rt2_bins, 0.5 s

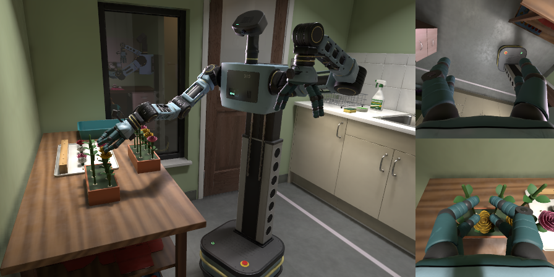R 747 -191 208, 78 -29 -56, -35 -94 0, 17, tips 19 -17 131, 19 16 131, -19 16 131, -19 -17 131. L 406 451 417, 0 0 -100, 0 -100 0, 112, tips 19 66 131, 19 -66 131, -19 -66 131, -19 66 131. Base. Camera 1239 859 578, -69 -66 -29, -70 71 3

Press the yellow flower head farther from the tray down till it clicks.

0 128 129 117 129 129 128 215 128 128 128 128 128 128 128 128 128 128 128 128 128 128 128 128 128 128 0 128 128 128 128 128 128 128 128 128 128 128 128 128 128 128
